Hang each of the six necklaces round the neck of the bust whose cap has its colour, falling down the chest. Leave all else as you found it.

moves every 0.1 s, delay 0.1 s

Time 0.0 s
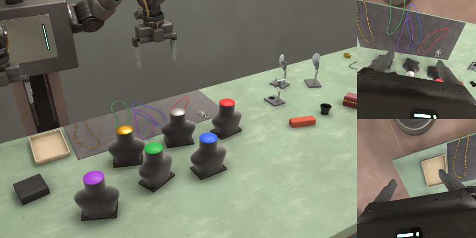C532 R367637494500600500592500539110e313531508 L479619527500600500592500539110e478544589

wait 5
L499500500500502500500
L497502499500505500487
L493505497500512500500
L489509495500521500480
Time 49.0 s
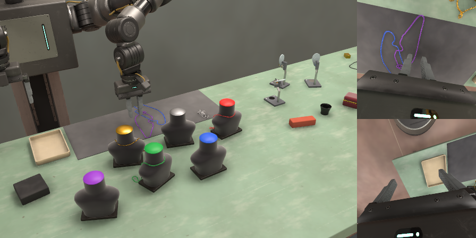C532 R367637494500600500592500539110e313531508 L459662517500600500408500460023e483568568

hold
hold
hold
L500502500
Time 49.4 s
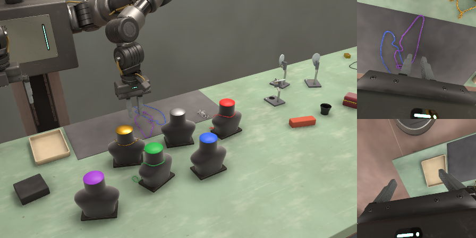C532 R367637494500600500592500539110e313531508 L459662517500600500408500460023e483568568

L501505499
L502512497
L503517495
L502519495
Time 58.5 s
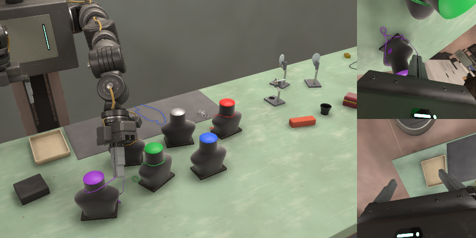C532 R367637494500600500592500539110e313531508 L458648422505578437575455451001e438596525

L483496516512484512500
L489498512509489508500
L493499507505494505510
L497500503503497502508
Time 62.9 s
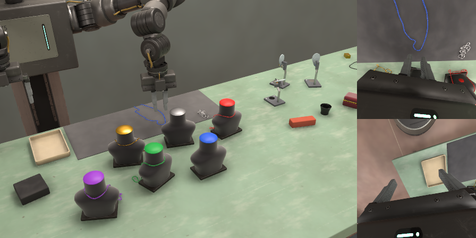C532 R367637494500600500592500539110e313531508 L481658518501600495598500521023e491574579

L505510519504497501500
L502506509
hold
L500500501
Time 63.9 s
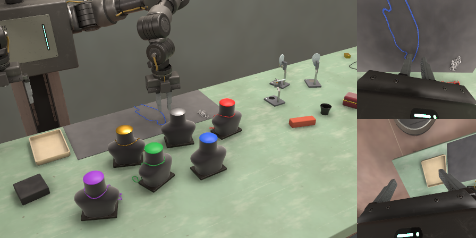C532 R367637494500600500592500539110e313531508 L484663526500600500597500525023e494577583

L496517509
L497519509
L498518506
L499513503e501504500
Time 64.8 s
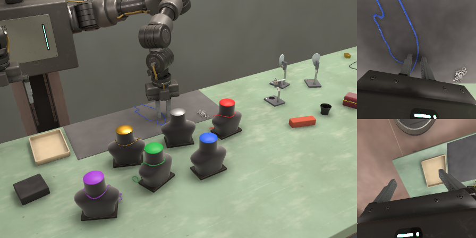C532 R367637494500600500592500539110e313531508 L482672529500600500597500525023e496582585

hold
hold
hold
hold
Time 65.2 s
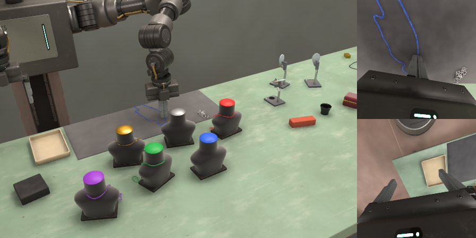C532 R367637494500600500592500539110e313531508 L482672529500600500597500525000e496582585

hold
hold
hold
hold
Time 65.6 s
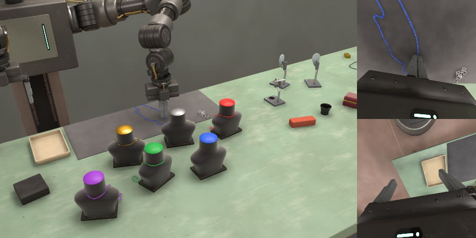C532 R367637494500600500592500539110e313531508 L482672529500600500597500525000e496582585

hold
L500500500
L500498500
L501491499500501500500
L503482498499503499500
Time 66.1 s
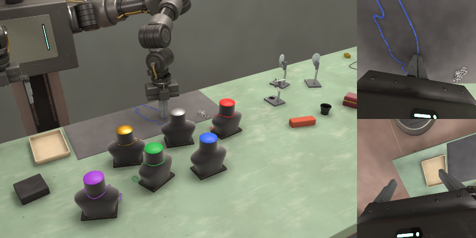C532 R367637494500600500592500539110e313531508 L482671529500600500597500524000e496581585

L506471495496507496500
L510464493493512494500
L516457490490517491500
L521454487489520489500e498478522
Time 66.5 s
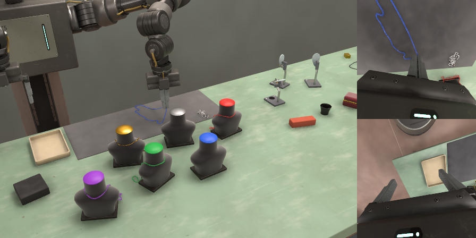C532 R367637494500600500592500539110e313531508 L486659527505600492599496512000e496577588

L524453484489522488500
L525455482489522487500
L528460481490521486500
L530465480490520485500
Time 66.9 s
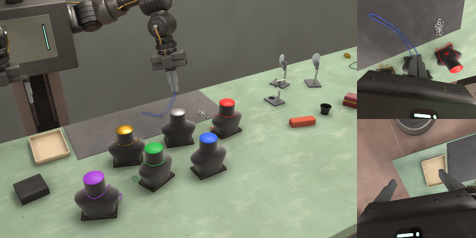C532 R367637494500600500592500539110e313531508 L495640520516595473596479484000e495569597

L531474478491518485500
L531481476492517485500
L529489472493516485500
L524494469494515484500e501504495
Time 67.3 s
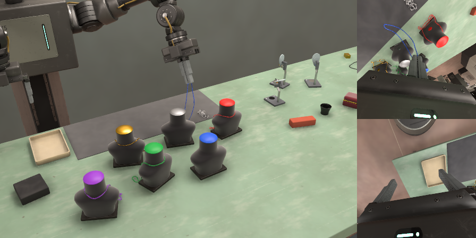C532 R367637494500600500592500539110e313531508 L508630510526586456583457464000e496569601

L517498465494514484500e500504489
L509500462494513484500e499503485
L502500460494513484500
L497499459495512483500
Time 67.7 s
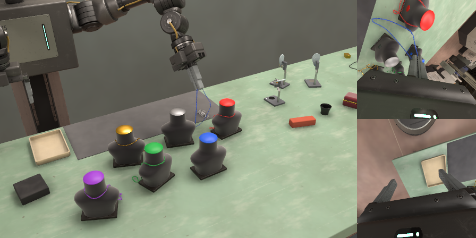C532 R367637494500600500592500539110e313530508 L514629496533575443563437454000e496570597

L494497458495512483500
L491496457496511483500
L494495459497509486500
L497495462497507489500e490499473
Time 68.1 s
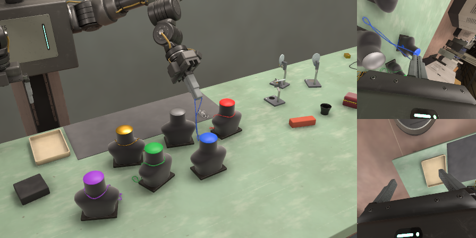C532 R367637494500600500592500539110e313530508 L511628479539563433539422450000e494572587

L501496470498505493500
L503497478499503496500
L503498487
L502500494
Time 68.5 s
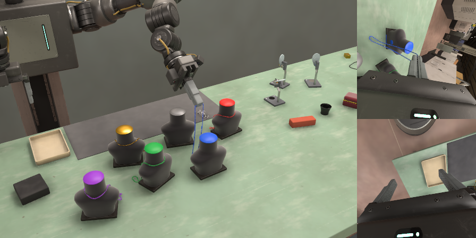C532 R367637494500600500592500539110e313531508 L512626467541558429529418450000e490572578

hold
hold
hold
L500499500
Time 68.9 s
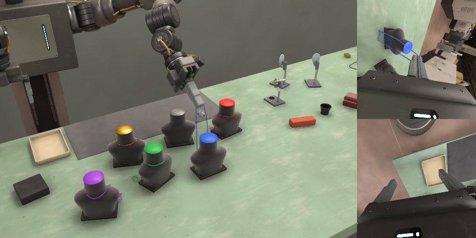C532 R367637494500600500592500539110e313531508 L512626467541558429528418450000e490572577

hold
hold
hold
L499502500
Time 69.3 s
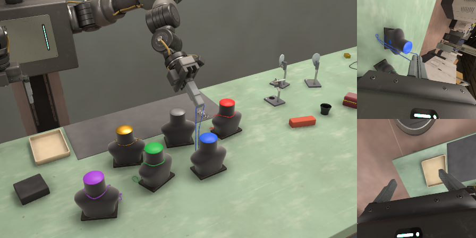C532 R367637494500600500592500539110e313531508 L512626466541558429529418450000e489572577

L499505499
L500513497
L502519494
L505524489e502521489
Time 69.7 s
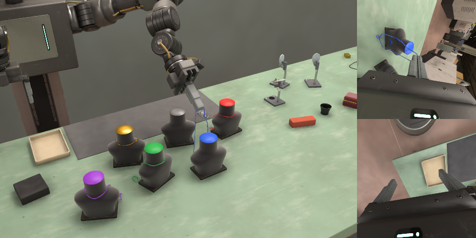C532 R367637494500600500592500539110e313531508 L512629466540558429529418450000e490573576

L508522483
L511517479
L512510476
L513506476
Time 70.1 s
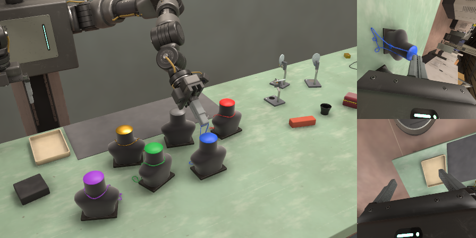C532 R367637494500600500592500539110e313531508 L515637458540558429529418450000e489581570

L512505476
L511505478
L510506482
L507505488
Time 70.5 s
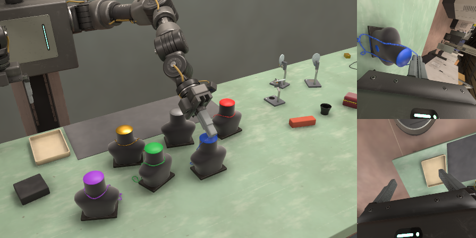C532 R367637494500600500592500539110e313531508 L520640449540558429529418450000e484586560

L503503494
L500501498
L500500500
L500500500
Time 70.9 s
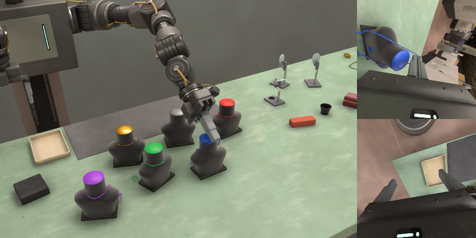C532 R367637494500600500592500539110e313531508 L521641446540558429529418450000e481588556

hold
hold
hold
hold
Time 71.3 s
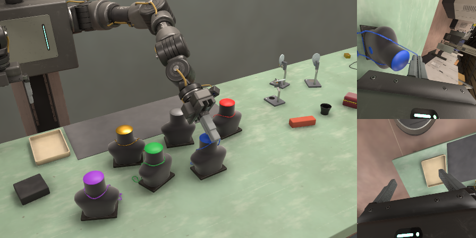C532 R367637494500600500592500539110e313531508 L521641446541558429529418450000e481588556

hold
hold
L504501502499498503500
L508502504497494507500
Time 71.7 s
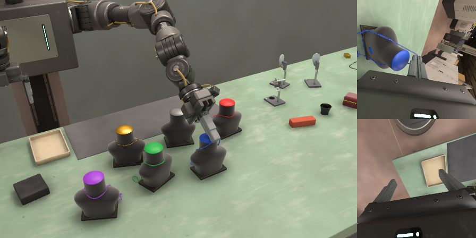C532 R367637494500600500592500539110e313531508 L521641446540558429529418450000e481588556

L517506511493486516500
L523509517490479524500
L520511524490475530500
L511511527492474531500e507503508
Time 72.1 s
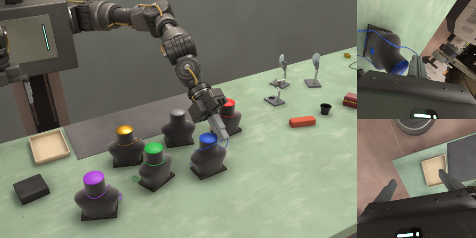C532 R367637494500600500592500539110e313531508 L529644451540561432558426467000e483592557

L502509528495473530500
L494506525497474528500
L488503522499475527500
L484502518501475526500
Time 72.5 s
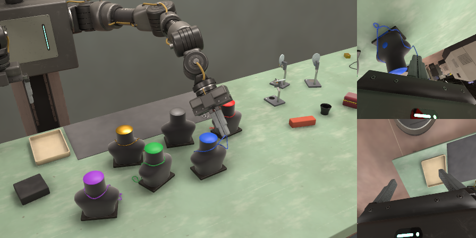C532 R367637494500600500592500539110e313531508 L529647462535574442590457500000e485592560

L478499512502476524500
L475498508503477522500
L479497504503483516500
L486498501502489510510
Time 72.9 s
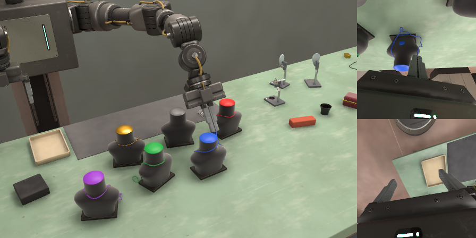C532 R367637494500600500592500539110e313531508 L521647467526585455594487530000e481590556

L494499501501496504509
hold
hold
hold
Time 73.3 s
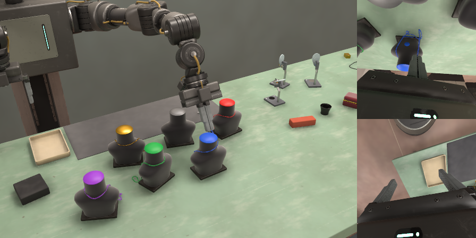C532 R367637494500600500592500539110e313531508 L519647467524588458593492536008e478589552

hold
hold
hold
hold
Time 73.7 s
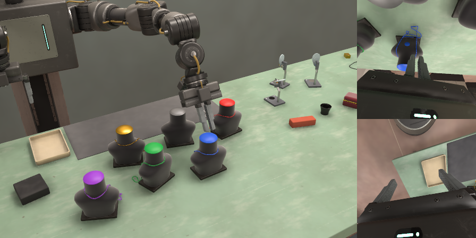C532 R367637494500600500592500539110e313531508 L519647467524588458593492535009e478589552

hold
hold
hold
hold
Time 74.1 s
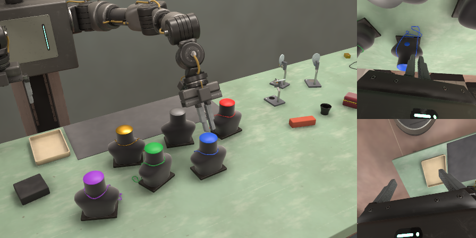C532 R367637494500600500592500539110e313531508 L519647467524587458593492535009e478589552

hold
hold
hold
hold
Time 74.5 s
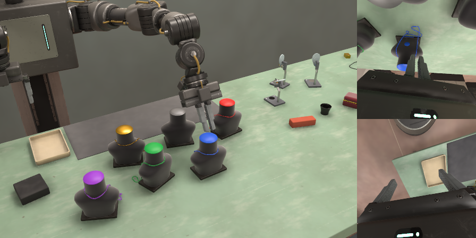C532 R367637494500600500592500539110e313531508 L519647467524587458593492535009e478589552

hold
L500498500
L500496500
L500489503501500500500
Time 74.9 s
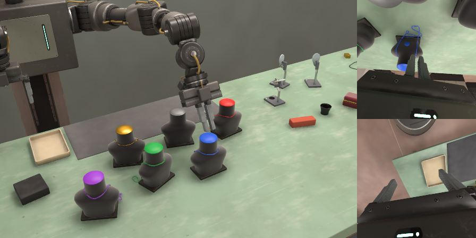C532 R367637494500600500592500539110e313531508 L519647467524587458593492535009e478589552

L499484508502500500505
L498485520503502501500
L498493534505503502508
L499504547507504502500e527493540
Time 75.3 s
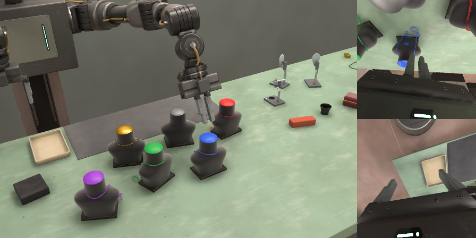C532 R367637494500600500592500539110e313531508 L518641472522589460594491533017e479586554

L498514554509505503500e526492546
L496519557510506504500e522490543
L496520557511505505500e516489539
L496521557511505506500e512488533
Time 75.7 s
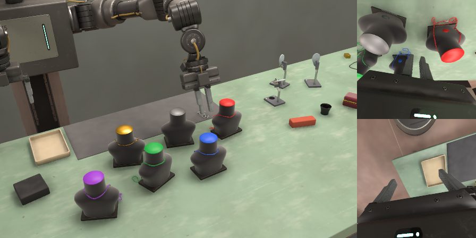C532 R367637494500600500592500539110e313531508 L518646493517594470596491526017e490582571

L496520556511504507503e509489530
L496519556512504507500e508494527
L496519555512504506500e508500524
L496518552512503506500
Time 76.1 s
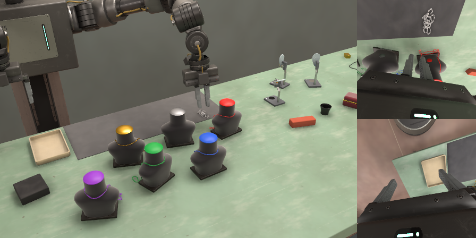C532 R367637494500600500592500539110e313531508 L517654516508598484598495519017e495579584

L497517548511503506500e506504518
L498513538509502505500e503499513
L498510528506502503500e501496509
L498506517504501502500e501500505
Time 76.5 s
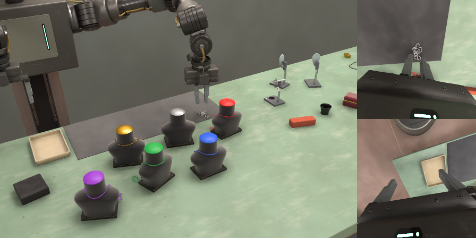C532 R367637494500600500592500539110e313530508 L517661534501600497599499515020e498580592

L499503509e501501502
hold
hold
hold
